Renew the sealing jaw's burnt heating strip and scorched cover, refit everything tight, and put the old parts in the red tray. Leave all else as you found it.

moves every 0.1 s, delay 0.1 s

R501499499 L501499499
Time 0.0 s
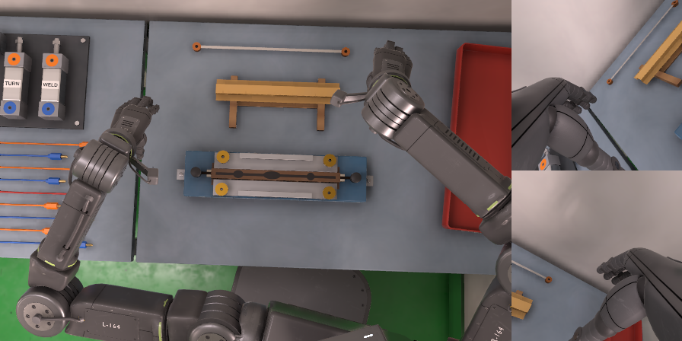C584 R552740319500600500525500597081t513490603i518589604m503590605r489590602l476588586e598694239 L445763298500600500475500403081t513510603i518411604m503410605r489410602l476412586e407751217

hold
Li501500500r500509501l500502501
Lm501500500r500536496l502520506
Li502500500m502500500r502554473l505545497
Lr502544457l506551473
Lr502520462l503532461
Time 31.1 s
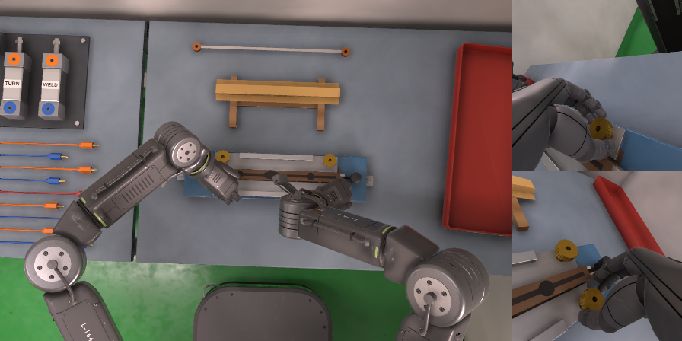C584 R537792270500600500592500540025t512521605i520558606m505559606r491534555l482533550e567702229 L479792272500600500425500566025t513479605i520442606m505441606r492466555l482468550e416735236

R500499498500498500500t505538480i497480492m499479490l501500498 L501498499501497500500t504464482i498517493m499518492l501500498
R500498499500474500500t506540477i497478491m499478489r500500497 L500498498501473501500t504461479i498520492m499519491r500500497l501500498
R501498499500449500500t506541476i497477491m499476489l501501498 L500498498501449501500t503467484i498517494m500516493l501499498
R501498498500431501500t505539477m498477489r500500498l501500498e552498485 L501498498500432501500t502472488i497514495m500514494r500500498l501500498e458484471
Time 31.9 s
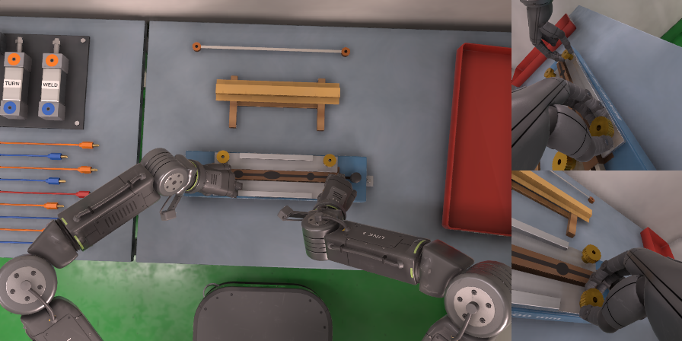C584 R537792270500600498537501593019t513525604i521554605m506558605r491534551l482533546e587705225 L480792272497600499400497495020t513476604i521444605m505442605r492466551l482467546e405725226

R503498500502450500500t500508498i499498499m500494498r500501498l500501498e554543478 L499498499501451498500t500482494i498509498m500508498r500500498l500499498e531439489
R502499500502460500500t500506499i499498500r500501498 L498498498500460498500t499484495i499507498m500506498r500499498e521464493
R501499501501464501500t499508498m500493498 L499499498500465499500t499485496i498506498m500505498e503493498
R500499500500464501500t498516495i499493498m500491497r500501499l500501500 L500499499500464500500t499487496m500506498l500499499e490516504
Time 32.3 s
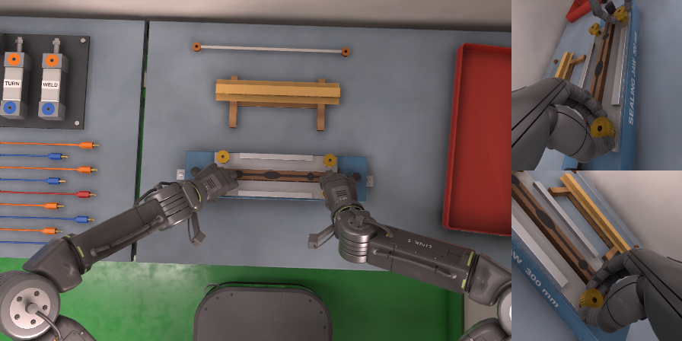C584 R537792270501600500476501597021t515523604i520556605m505557605r492535548l482534544e607720218 L480792272499600499422499437021t514477604i521444605m505443605r492466548l482466543e412705222

R500499499499458500500t499524491i498489496m500488495 L500499500501458500500t501483495i498510497m500510497r499499499e485534510
R500499500500452500500t499522492i498490497m500489496l500501500e511513493 L499498501502451500500t503478492i498513496m499513495e489542516
R501499501501446501500t500524491i498489497m499487495r500501499e512530498 L498498501502444500500t504472488i498516495m499516494
R501499501501442502500t500525491m499486495 L498498501501440500500
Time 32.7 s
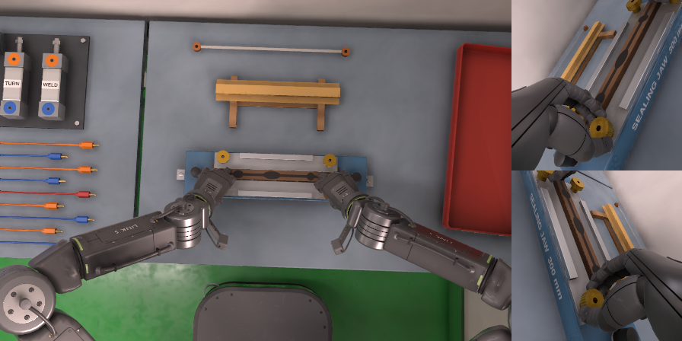C584 R537792270502600499436502577020t514523604i520554605m505557605r492535548l482535543e611721215 L480792271499600499456498410021t512476604i520443605m505442605r491465547l482465542e408713224

R501499501500439502500t499524491i499490497m500487495 L499499500501438500500m500514494r500499500e544495524
R500499501500433502500t497522492i499490497m500488496 L500499500501433500500t501474489i497514495m500513495e566473520
R499499501499427502500t496518494i498492498m500490497 L499499499501428501500t500476491i497513496m500511496e586456512
R499499501499423502500t495515495i498493498m500491497 L498498500501423501500t500479493i498511497m500510497e590460506
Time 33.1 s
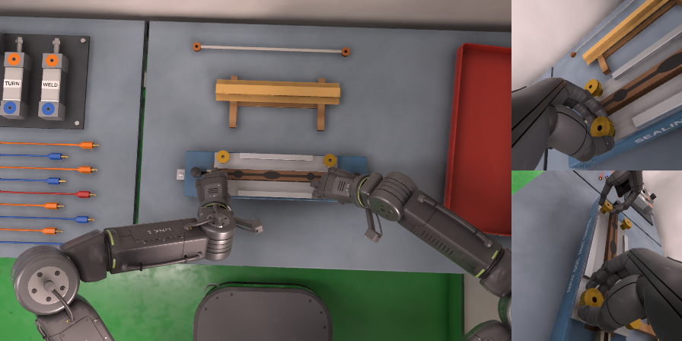C584 R538792270502600500402502520019t515524604i521555605m505557605r492536547l481535543e612733217 L480792272500600499524499403020t514476604i521444605m505444605r491464547l482465542e419714231

R498499500499422502500t496512497i498495499m501493498e449500541 L498498500501423501500t500483494i499509497m500508497e583474502
R497499500499440502500t498505499i500497499m500497499e454487532 L498498499501441501500t500493498i499504499m500503499
Rt501500500i501500500m500499500 L498498499501465501500t500499500i500499500m500499500
Rt501499500i501501500m499500500 Lt501500500i500498500
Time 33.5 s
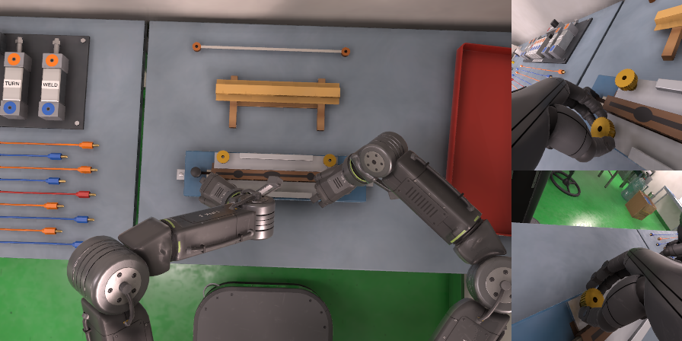C584 R538791270500600500419501442021t514523605i521555605m505558606r492536547l481535543e599735229 L480792272500600500587500451021t514478604i521444605m505444605r491464547l482465542e446703233

R498499499500495500500t500499500i500502500m500502500 Lt500500499i500497500m500498500
Rt498499500i500502500m500503500 Lt500500499i500497500m500497500
Rt498496500i500505500m500505500 Lt500503499i500496500m500495500
Rt497494500i499506500m500504500r500500501l500500501 Lt499505500i500496500m500495500r500500503l500501501
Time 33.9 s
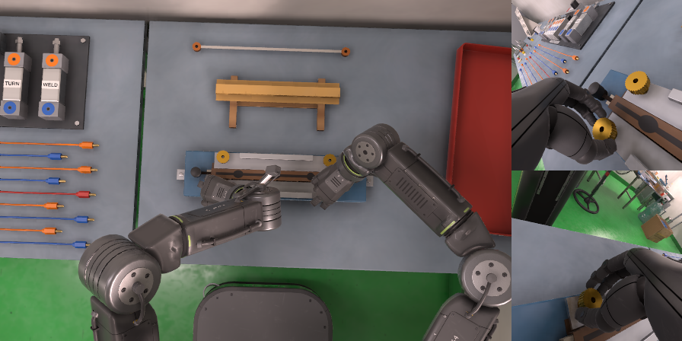C584 R538791270500600500427500432025t517520605i521557605m505559606r492536547l481535543e596733231 L480791272499600500593501463027t514480604i521441605m505441605r491464547l482465542e449703233

Rt497495500r500498505l501498503 Lt499505500m500497500r500502505l500502504
R499499499t498498500r500499504l501498505 Lt499502500r500503504l500501503
Rm501501500r500498505l500499503 Li499499500r500501504l501501505
Rr500499504l500500503 Lr500501504
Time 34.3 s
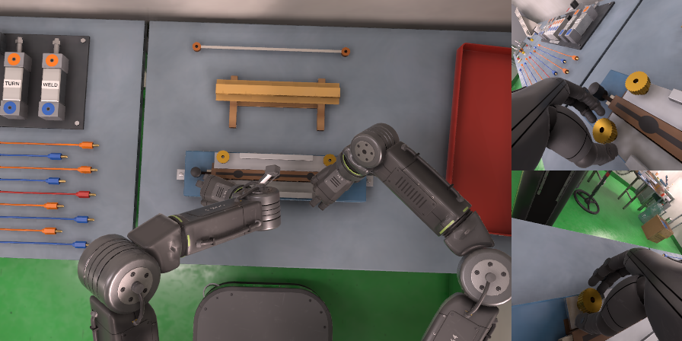C584 R537791270500600500427500431035t513515605i521563605m505563606r492535551l482533546e596733231 L480791272499600500593500463035t513485604i521437605m505437605r491466551l482467545e448703233

Lr500500503
hold
R499499499500502500500r500500501l500500501 L500500499500502499500l500500501
R499499499500520500500 L499499499500520499500l500500501e493493496
